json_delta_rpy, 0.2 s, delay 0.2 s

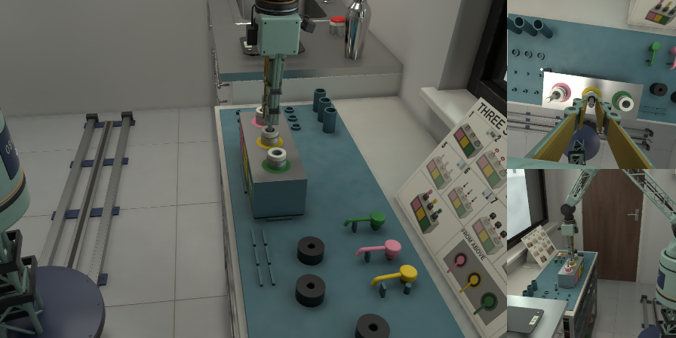R 751 -198 200, -2 2 -100, -20 -98 -1, 22. Base. Camera 413 -1088 716, 26 77 -58, 95 -31 0

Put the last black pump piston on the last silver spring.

{"arm": {"position": {"x": 16.0, "y": 29.6, "z": 15.9}, "rotation": {"roll": -0.2, "pitch": -0.2, "yaw": 6.0}, "grip": 0.15}}
